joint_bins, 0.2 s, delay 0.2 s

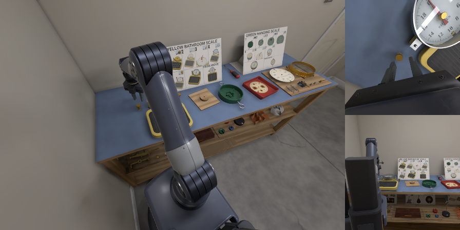R joints 0 48 65 -1 68 -134, 606 1 98, -2 -1 -100, -71 -71 2, 38. Torso joints 476. Base. Camera 6 116 675, 53 -31 -79, -51 -86 0

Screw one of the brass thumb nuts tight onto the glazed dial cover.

127 131 128 128 124 93 88 128 128 128 128
